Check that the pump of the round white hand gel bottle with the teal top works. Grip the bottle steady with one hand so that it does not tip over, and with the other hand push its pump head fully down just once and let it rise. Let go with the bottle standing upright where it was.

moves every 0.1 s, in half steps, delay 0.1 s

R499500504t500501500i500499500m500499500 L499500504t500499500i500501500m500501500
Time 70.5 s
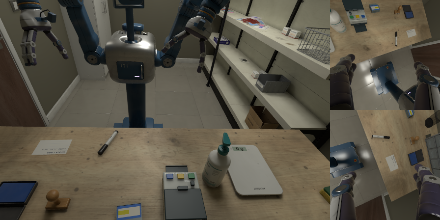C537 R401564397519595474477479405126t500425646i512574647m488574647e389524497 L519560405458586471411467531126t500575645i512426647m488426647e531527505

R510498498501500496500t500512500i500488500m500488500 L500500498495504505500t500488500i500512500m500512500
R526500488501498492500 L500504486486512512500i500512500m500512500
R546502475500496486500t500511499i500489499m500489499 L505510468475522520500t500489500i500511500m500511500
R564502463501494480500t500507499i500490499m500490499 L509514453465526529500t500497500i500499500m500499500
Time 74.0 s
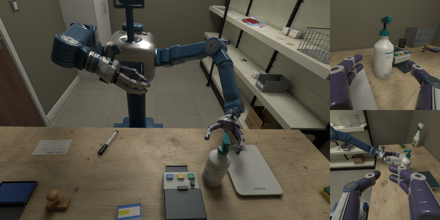C537 R487571374591541507507501400018t500482646i512517647m488517647e416556453 L561620359455507411411500545100t500559646i512442647m488442647e568569479

L496502487t500496500i500504500m500504500
L489504468t500494500
L475506450t500496500i500504500m500504500
L469508441t500497500i500505500m500505500
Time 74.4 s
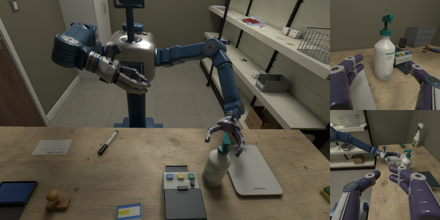C537 R487571374591542506507501400018t500482646i512517647m488517647e416556453 L560620355455507411411500545094t500556646i512445647m488445647e565569474

L470506445i500505500m500505500
L476504458i500505500m500505500
L482500473t500498500i500505500m500505500
L488498486t500497500i500503500m500503500
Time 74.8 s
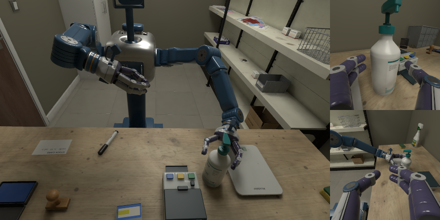C537 R487571374591541506507501400018t500482646i512517647m488517647e416556453 L554622343454507411411500546087t500553646i512450647m488450647e555574463

L496496497t500496500
L500498502t500496500
Lt500496500i500505500m500505500
hold
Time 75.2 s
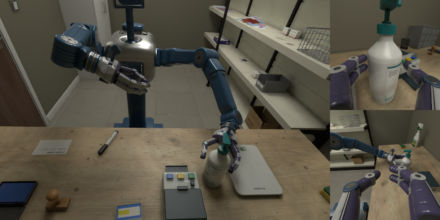C537 R487571374591542507507501400018t500482646i512517647m488517647e416556453 L552622340455507411411500545080t500550646i512452647m488452647e553575461

R497504518 Lt500490500i500512500m500512500
Lt500490500i500512500m500512500
Lt500491500i500499500m500499500
Lt500497500i500503500m500503500
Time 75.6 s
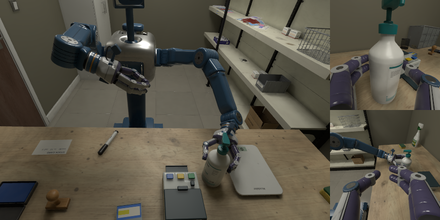C537 R487571374591542507507501400018t500482646i512517647m488517647e416555453 L553623340455507411411500545068t500544646i512459647m488459647e553575461

Lt500486498i500512498m500512498
Lt500477495i500522496m500522496
Lt500476495i500522496m500522496
Lt500472494i500524496m500524496
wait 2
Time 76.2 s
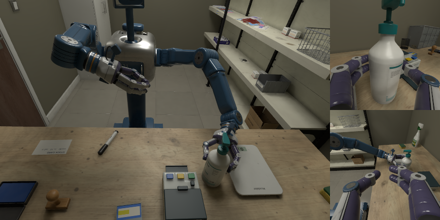C537 R487571374591542507507501400018t500482646i512517647m488517647e416555453 L553623340455507411411500545066t500543646i512460646m488460646e553575461

L500488516
L496478528
L489470547
L478468565
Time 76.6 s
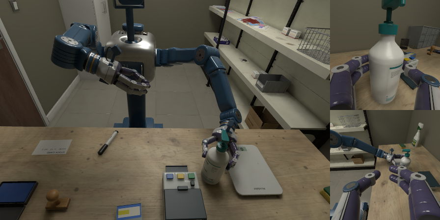C537 R487572374591542507507501400018t500482646i512517647m488517647e416555453 L552621342455507411411500545065t500543646i512460646m488460646e554573463

L461470581498502500500
L444476589498506500500
L428484584500506500500
L418488572500506500500
